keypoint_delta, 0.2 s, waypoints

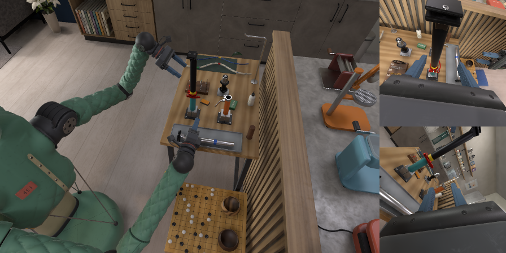R 29 839 682, 26 0 97, 22 -97 -6, 40. L -40 724 926, 78 57 -24, -29 0 -96, 76. Camera 1051, 0 78 62, 100 0 0

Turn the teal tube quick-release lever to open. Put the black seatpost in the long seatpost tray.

R504520558499501500485499504 L499499498501499501500499501
